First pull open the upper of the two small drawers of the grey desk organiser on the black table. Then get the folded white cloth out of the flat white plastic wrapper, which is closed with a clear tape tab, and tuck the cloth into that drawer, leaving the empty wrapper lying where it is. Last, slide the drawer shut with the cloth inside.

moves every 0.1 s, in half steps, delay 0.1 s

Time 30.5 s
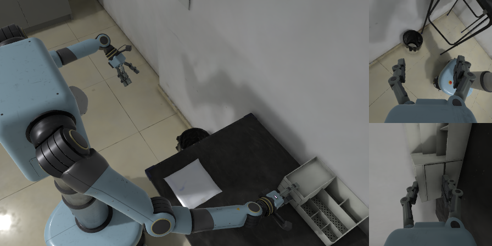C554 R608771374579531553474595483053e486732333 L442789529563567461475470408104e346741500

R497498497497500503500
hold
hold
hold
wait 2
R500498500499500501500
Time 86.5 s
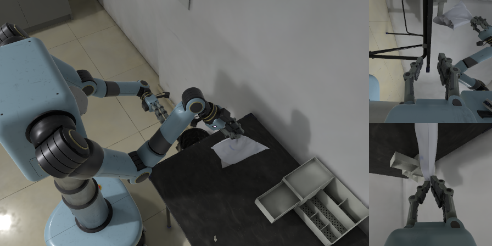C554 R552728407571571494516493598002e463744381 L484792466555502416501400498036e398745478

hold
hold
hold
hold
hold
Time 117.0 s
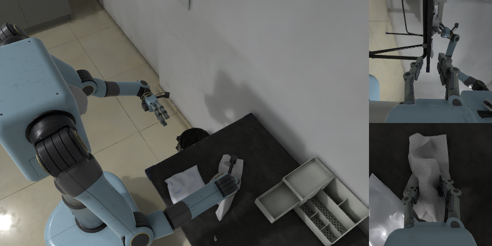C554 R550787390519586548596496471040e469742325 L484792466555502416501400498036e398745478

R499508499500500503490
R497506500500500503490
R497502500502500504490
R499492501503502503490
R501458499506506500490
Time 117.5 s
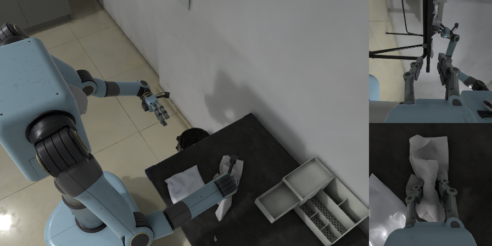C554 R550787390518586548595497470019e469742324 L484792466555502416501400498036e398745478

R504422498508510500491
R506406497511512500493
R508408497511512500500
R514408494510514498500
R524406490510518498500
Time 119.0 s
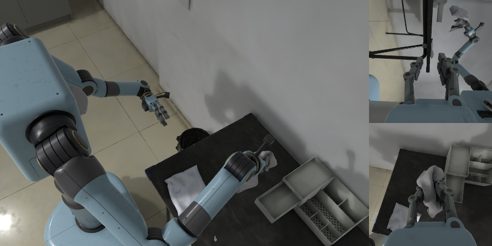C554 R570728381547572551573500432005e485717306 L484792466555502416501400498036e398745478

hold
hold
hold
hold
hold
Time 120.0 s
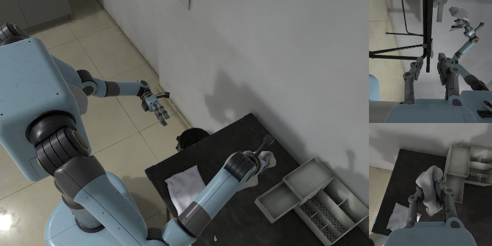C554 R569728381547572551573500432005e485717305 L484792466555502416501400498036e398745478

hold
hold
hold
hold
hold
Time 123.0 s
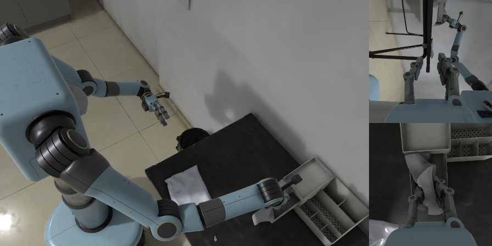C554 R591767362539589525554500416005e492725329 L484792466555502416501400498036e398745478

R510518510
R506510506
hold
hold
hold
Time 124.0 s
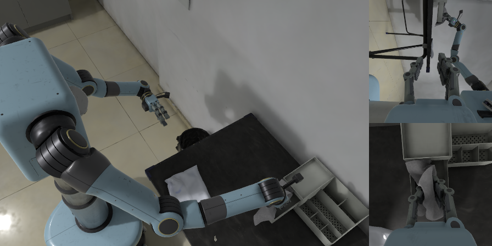C554 R595766364543586527554499416005e492724330 L484792466555502416501400498036e399745478

R520434511512500481500
R522436512512500484500
R523438511511500486500
R523438511510498484500
R521440509510498484500
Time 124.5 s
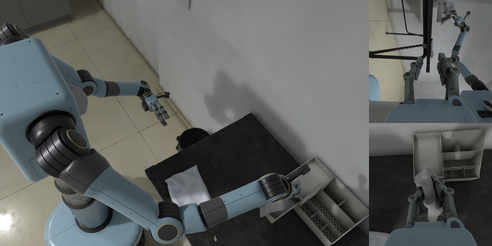C554 R600748367556575536554500416005e493722326 L484792466555502416501400498036e399745478

R519444509510500487500
R511464505
hold
hold
R500500500500500497500
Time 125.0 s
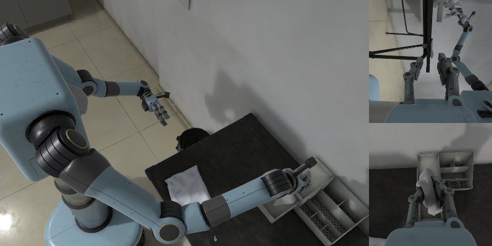C554 R604738369562567540555500416005e494719325 L484792466555502416501400498036e398745478

hold
R500498500500500500500
hold
hold
R497500500
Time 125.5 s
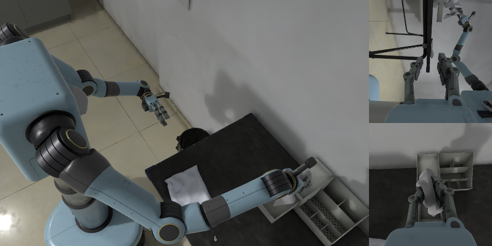C554 R605738369562567540555500416005e494719325 L484792466555502416501400498036e398745478

hold
hold
R500498500
hold
hold
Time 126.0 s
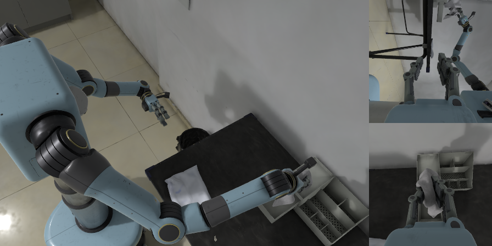C554 R604738369562567540555500416005e494720325 L484792466555502416501400498036e398745478

hold
hold
hold
hold
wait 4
R497518500
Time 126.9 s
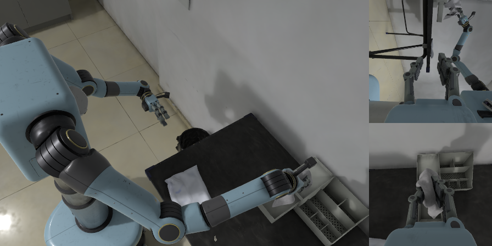C554 R604738369562567540555500416005e494720325 L484792466555502416501400498036e398745478

R496538502
R496548502
R494546500
R490546496499500501500
R487544493
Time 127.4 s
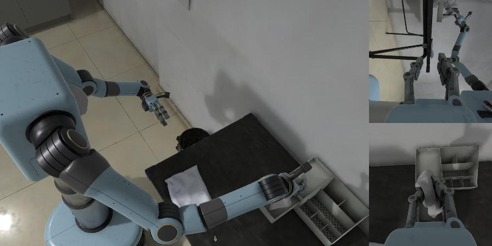C554 R604747369562567540555500416005e492723325 L484792466555502416501400498036e398745478

R483544492497500503500
R481542491497500506500
R481542491497500506500
R484542490497500506500
R490542493496500507500
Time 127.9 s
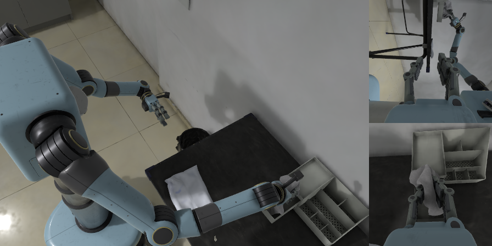C554 R600759367560570539555500416005e488726324 L484792466555502416501400498036e398745478

R497538497495500509500
R503532503493500507500
R506528506494500506500
R510522507496500504500
R512518508
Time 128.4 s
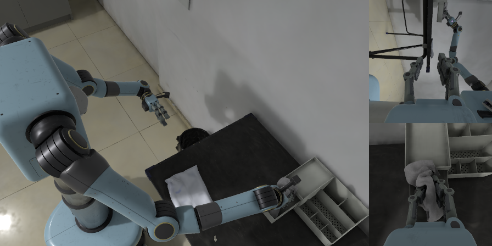C554 R599769367555575536555500416005e490727329 L484792466555502416501400498036e398745478

R509508505499502501500
hold
R500498500500500500500
hold
hold
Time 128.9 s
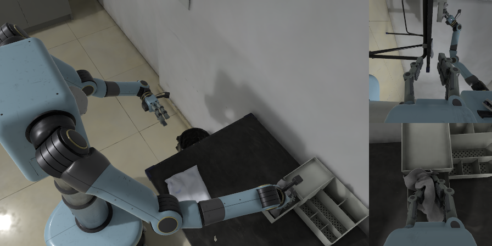C554 R601772368554576535554500416005e492726333 L484792466555502416501400498036e398745478

hold
R487500490497500503500
R474502481496500507529
R471502475495500509500
R474504475496500507500
R483502486
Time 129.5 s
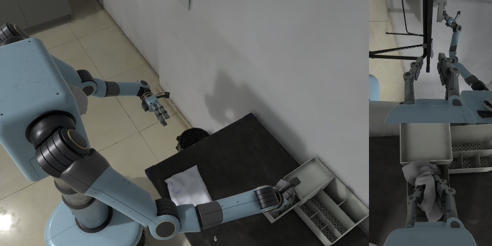C554 R597772365551580533554500416019e490727329 L484792466555502416501400498036e399745478

R493500496499500501500
hold
hold
hold
R499496499
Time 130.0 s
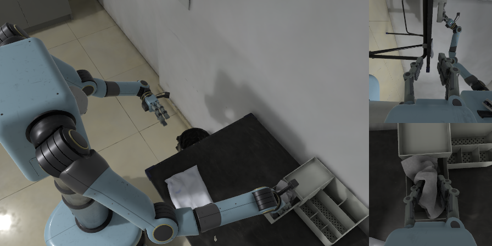C554 R595772363550581532554499416034e488727327 L484792466555502416501400498036e398745478

R496474499
R493450496
R490436496
R489434495
R490434496
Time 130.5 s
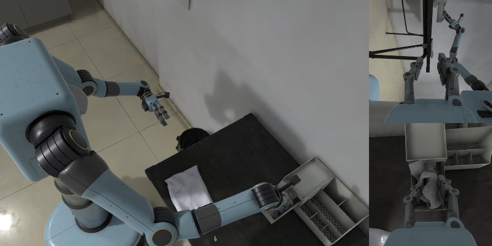C554 R593762362550581531554499416034e488726323 L484792466555502416501400498036e399745478

R491438495
R494462497
R497486500
hold
hold
hold
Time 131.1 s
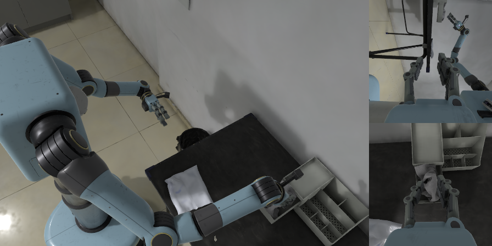C554 R592752362550581532554499416034e489722318 L484792466555502416501400498036e399745478

R504500507516530512466
R507500515529562525500
R508500521535574530500
R506500520536574529500
R506500520536574529500
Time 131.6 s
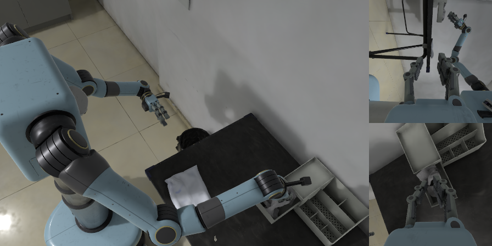C554 R593752365547584528505528404001e492723326 L484792466555502416501400498036e398745478

R506500520535574530500
R506500520533572529500
R506500520533572529500
R506504520532570528500
R508510521527560523500
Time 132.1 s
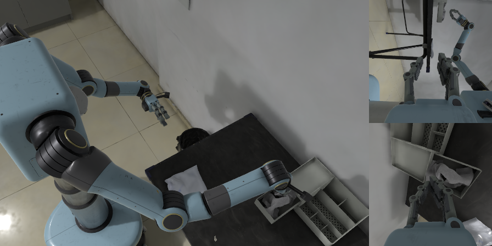C554 R595752370541587525443547432000e496721334 L484792466555502416501400498036e398745478

R510526524517536514500
R512542522
R512548508500502500500
R511548494
R512544484
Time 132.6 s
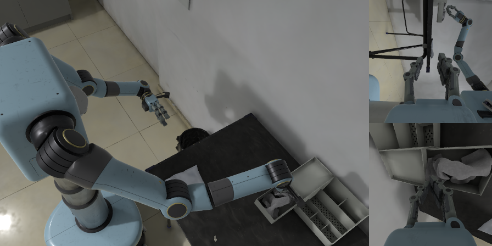C554 R599763374539589525426546452000e498720343 L484792466555502416501400498036e398745478

R514540483
R512538487
R508536494
R508524500
R509508503
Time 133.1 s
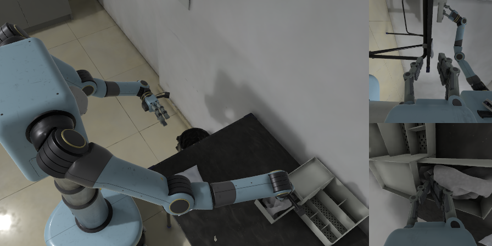C554 R602773372539588526426547452000e500718346 L484792466555502416501400498036e398745478

R501478499499500501500
R494448494497500503500
R490428488496500504500
R485424483497500506500
R472440474496500507500
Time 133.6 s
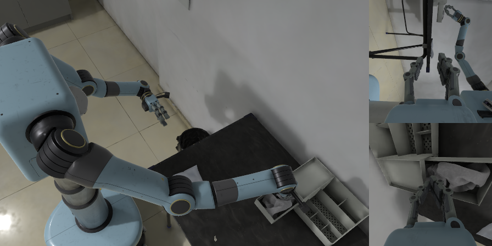C554 R601762370537590524425544451000e501717344 L484792466555502416501400498036e399745478

R461464463495500509500
R458492463496498507500
R464516468497498506500
R478538482499500504500
R493550496
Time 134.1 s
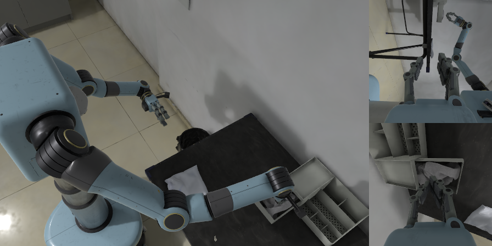C554 R592758362532592520423538449000e497720334 L484792466555502416501400498036e399745478

R499558501
R500556503
R506544506
R512530511500500497500
R520516516501500496500
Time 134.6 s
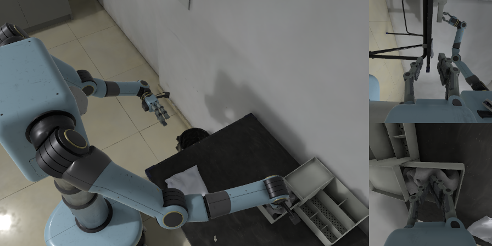C554 R593773363532592521423538450000e496722337 L484792466555502416501400498036e398745478

R524504518503500494500
R522488515504500493500
R516474510504500493500
R503450500505500491500
R490430493505500491500
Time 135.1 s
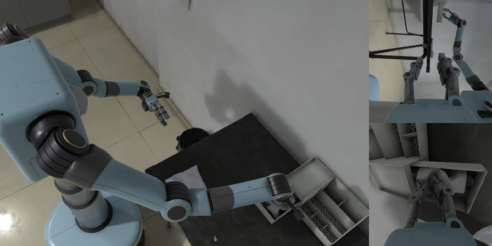C554 R598770367537590524425544451000e498720340 L484792466555502416501400498036e398745478

R483424489505500491500
R484428490506500494500
R490456496
R496486499501500499500
hold
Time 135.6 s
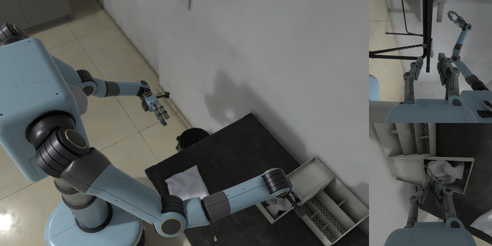C554 R595754365542587527427550453000e495721330 L484792466555502416501400498036e399745478

hold
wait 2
R500498500
R501496499
hold
hold
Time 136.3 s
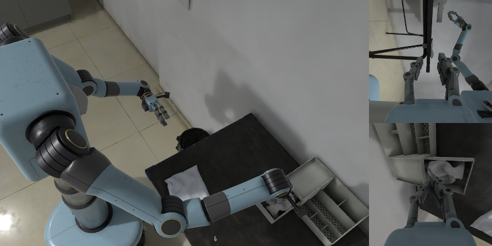C554 R595754365542587527427550453000e495721330 L484792466555502416501400498036e398745478

hold
R517518500499500501500
R535536501
R531544505500500503500
R517544502499500501500
R507544501497500500500
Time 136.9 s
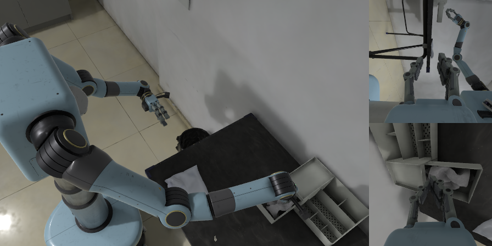C554 R600760365541587527427549453000e498718336 L484792466555502416501400498036e398745478

R504546501499500501500
R506542506499500501500
R510536507
R514522511
R514506511
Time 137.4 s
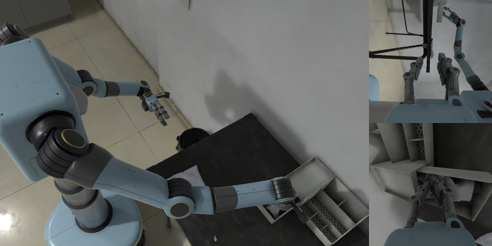C554 R603772366539588526426547452000e501717343 L484792466555502416501400498036e398745478

R507478507
R497454500500500497500
R487434493501500496500
R477430489504500496500
R457446476507500493500
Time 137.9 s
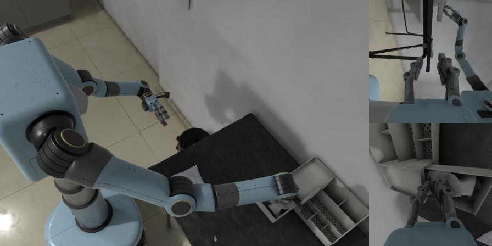C554 R603765367541587526427548452000e501716342 L484792466555502416501400498036e399745478

R435468463510500487500
R421484455512500484500
R414494454512500484500
R415504455512498484500
R423514462512496487500
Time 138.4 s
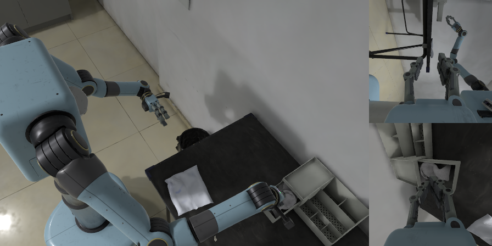C554 R587756357552580531433560457000e483722310 L484792466554502416501400499036e399745478

R444536474511496491500
R469558487507498493500
R484572493504500496500
R489572495504500496500
R493546496
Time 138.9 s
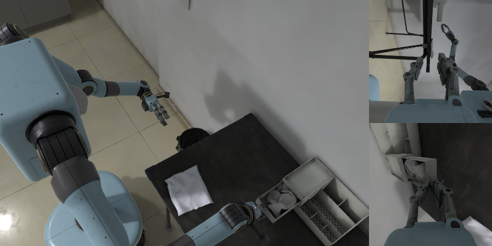C554 R575768352559572537440569461000e471717293 L484792466555502416501400498036e398745478

R497516497
hold
hold
R509498505
R517500511
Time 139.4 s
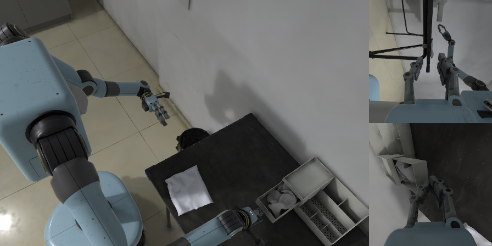C554 R574774351559571538441571461000e469721294 L484792466555502416501400498036e398745478

R520500514
R520500514
R522500515
R526500519
R530498521
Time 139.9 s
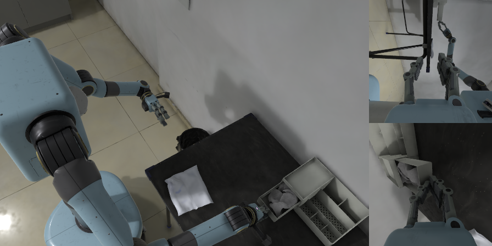C554 R581774356559571539441571461000e473727304 L484792466555502416501400498036e398745478

R533498520
R533500520
R532500522
R529498522
R530498521
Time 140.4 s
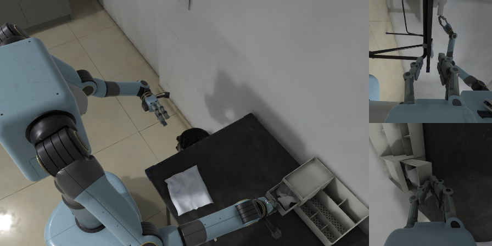C554 R589774361559571539441571461000e478730313 L484792466555502416501400498036e398745478

R527498518
R522498515
R512500508
hold
R500498500
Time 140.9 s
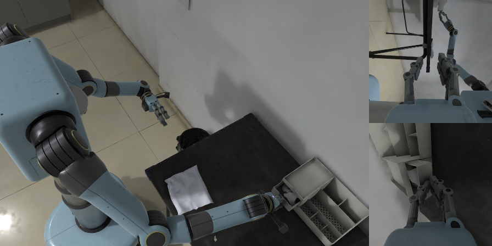C554 R594774365559571539441571462000e483731322 L484792466555502416501400498036e398745478

hold
R501498501
R509500505
R516500512
R520498514
R520498514
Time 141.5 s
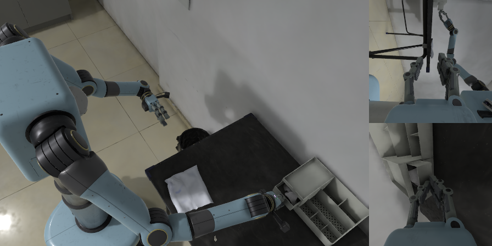C554 R596774366559571539441571462000e484730325 L484792466555502416501400498036e398745478

R520500514
R520500514
R514498511
R509498508
R509498505
